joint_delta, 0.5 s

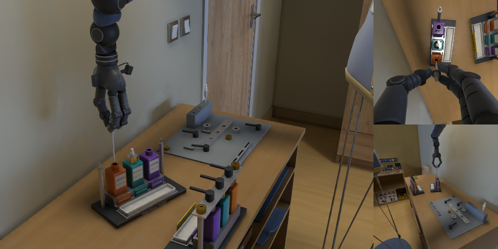R joints 101 21 -116 85 -69 12 23, 861 -88 288, 0 0 -100, -65 76 0, 12, tips 0 -20 176, 15 13 178, -15 17 178. Torso joints 880. Base. Camera 705 1090 841, -5 -90 -43, -100 5 1

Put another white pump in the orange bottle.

R465493484485530477491488t500504499i500498499m500497499
